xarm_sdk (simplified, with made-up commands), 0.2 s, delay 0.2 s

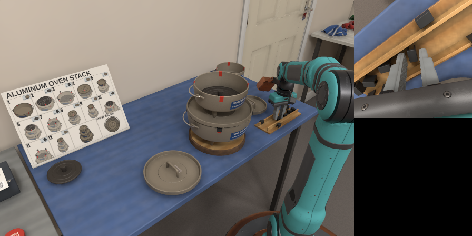R 216 -460 31, 0 0 -100, 73 68 0, 20. Camera 154 708 762, 37 -74 -57, -90 -44 -1
arm.set_servo_cartesian([215.8, -459.8, 30.7, 179.9, 0.2, 132.9])
arm.set_gripper_position(155)

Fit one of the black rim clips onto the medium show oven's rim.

arm.set_servo_cartesian([215.6, -459.6, 30.5, 179.9, 0.2, 132.9])
arm.set_gripper_position(0)
